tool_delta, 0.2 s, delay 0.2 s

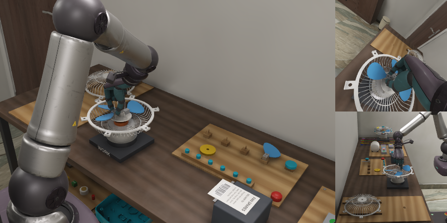R -153 605 1001, -3 100 -3, -75 0 66, 2, tips 15 34 124, 16 58 125, 7 45 62, -10 43 56, -22 42 51. Base. Camera 751, 2 52 86, 100 -3 0

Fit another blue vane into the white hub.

R498500510498502501498t501511496i502488496m500500500r500500500l501499501 B500500500
